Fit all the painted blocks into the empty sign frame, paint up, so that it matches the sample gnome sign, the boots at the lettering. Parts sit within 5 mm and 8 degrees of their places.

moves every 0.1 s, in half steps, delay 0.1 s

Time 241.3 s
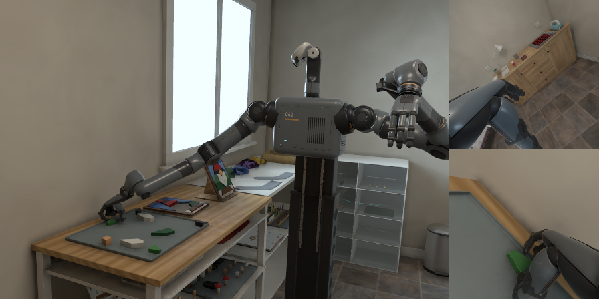C509 R378647658500600500403500525024t517519607i526574609m506544575r487540566e483570679 L622531520500600501547499588096t517513622i529394623m506393625r482393621e692540581

Rt500503500i500497499
Rt500505500i500495499
Ri500495500
Ri500495500
Rt500498500i500499500
Rt500501500i500498499m500500498r500500498
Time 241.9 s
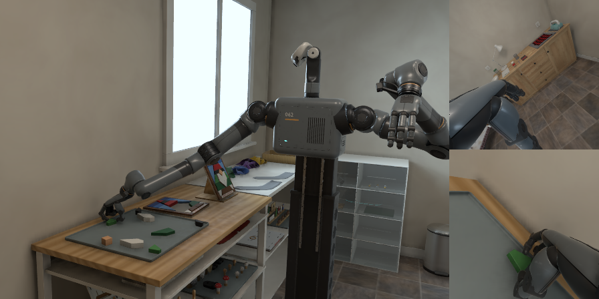C509 R378647658500600500403500525018t517522608i526570609m506544575r487540566e483570679 L622531520500600501547499588096t517513622i529394623m506393625r482393621e692540581

Rm500500497r500500497
Rt501504499i500497499
Ri500496499m500500497r500500497
Rm500500497r500500497
Rt500504499m500500497
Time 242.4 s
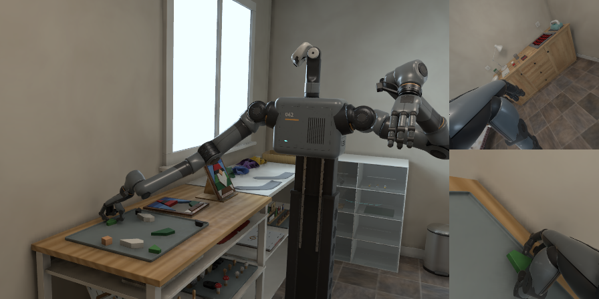C509 R378647658500600500403500525018t517522607i526569609m506544571r487540563e483570679 L622531520500600501547499588096t517513622i529394623m506393625r482393621e692540581

R500500500m500500497r500500497
R500490500m500500497
R501476502
R501456504498500501500m500501498r500501499
R510442513498502501500
